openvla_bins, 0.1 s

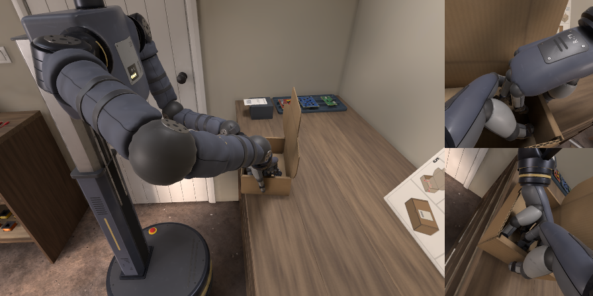R 132 118 796, 21 85 48, 20 -51 83, 14, tips 14 29 126, 23 53 125, 6 62 125, -10 42 57, -21 40 55. L 136 121 814, 3 98 -18, -100 4 8, 61, tips 16 -9 125, 24 -85 126, 6 -86 125, -10 -41 66, -21 -39 60. Base. Camera 1439, -5 -83 -55

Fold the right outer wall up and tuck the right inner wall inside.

128 130 128 124 128 129 0 128 128 128 128 128 128 128 128 128 128 128 128 128 128 128 128 128 128 128 128 128 167 127 128 128 128 128 128 128 128 128 128 128 128 128 128 128 128 128 128
